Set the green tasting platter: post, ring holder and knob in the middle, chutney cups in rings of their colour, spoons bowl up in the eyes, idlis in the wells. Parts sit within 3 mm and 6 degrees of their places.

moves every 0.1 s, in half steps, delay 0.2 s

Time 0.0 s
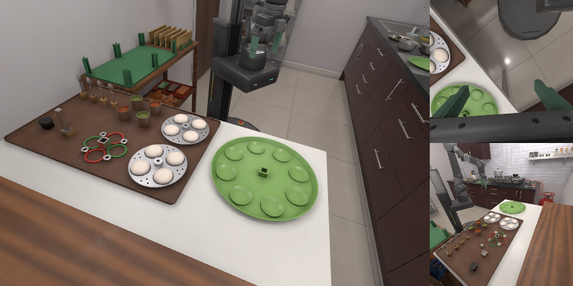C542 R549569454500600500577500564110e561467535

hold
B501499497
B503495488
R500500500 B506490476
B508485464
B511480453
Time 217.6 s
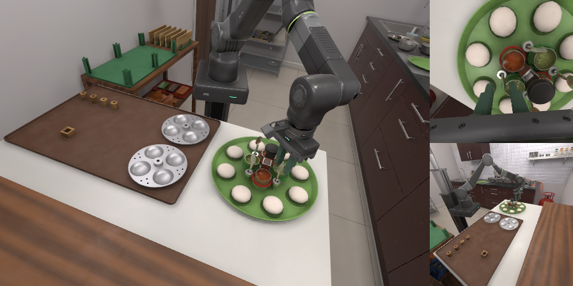C542 R557613355504600502456500590026e546504431

R500530504
hold
R498502502
hold
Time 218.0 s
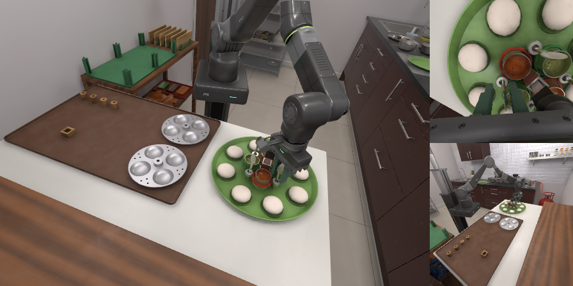C542 R558620355505600502456500590026e546507429

R500500502500500500474
R500498502
hold
hold
hold
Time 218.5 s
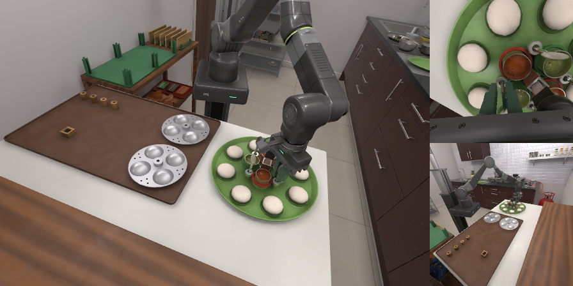C542 R558620355505600502456500590006e546507429

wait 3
R500496504497500506500
R502494504495500512500
R504498504
R502502502
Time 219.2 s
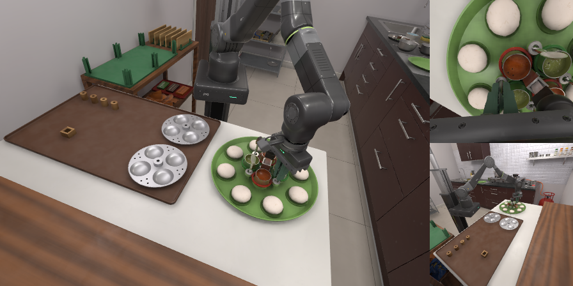C542 R558620355501600501456500590005e548506430

hold
hold
hold
R500496502
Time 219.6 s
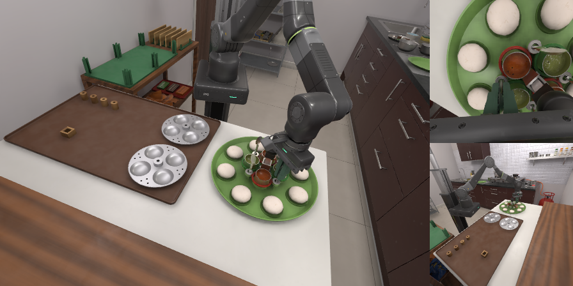C542 R558620355500600500456500590005e548507430

hold
R500496502
hold
hold
R500498502
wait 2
R498498500
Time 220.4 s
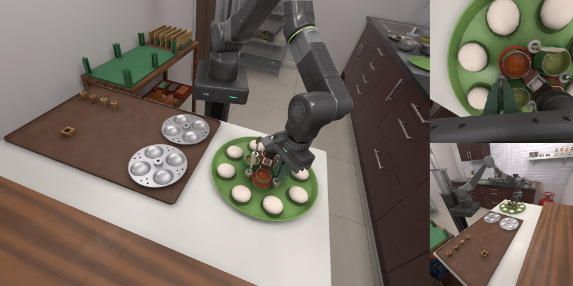C542 R559620355500600500456500590005e548506430

R498500500
hold
R498500502
hold
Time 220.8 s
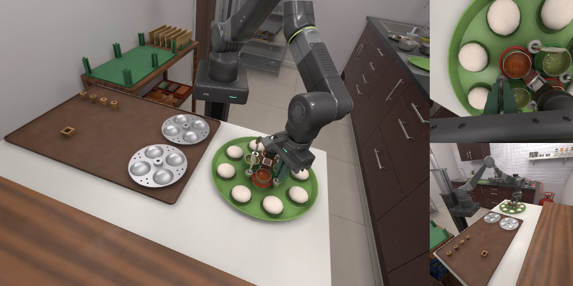C542 R559620355500600500456500590005e548507430

hold
R498498502500500500517
hold
hold
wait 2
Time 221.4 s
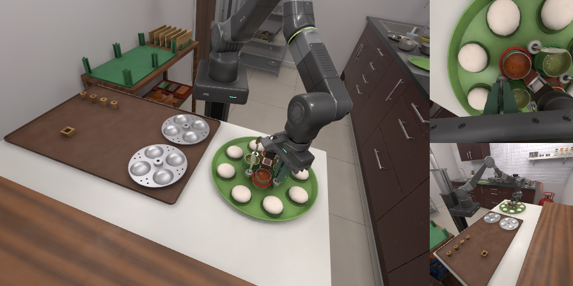C542 R558620355500600500456500590023e548507430

hold
hold
hold
hold
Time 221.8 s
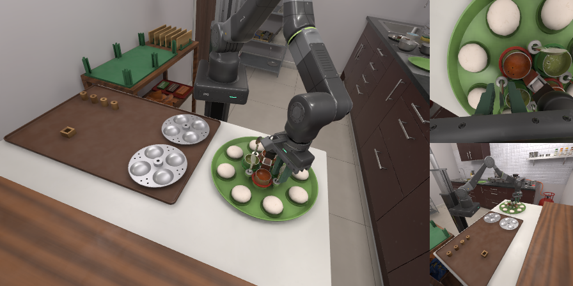C542 R558620355500600500456500590022e548507430

hold
hold
hold
R500468502
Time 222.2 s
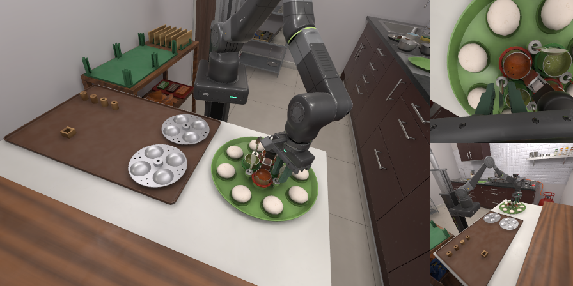C542 R558620355500600500456500590022e548507430

R500438502
R500414502
R498414502500504500500
R500436502500516500500
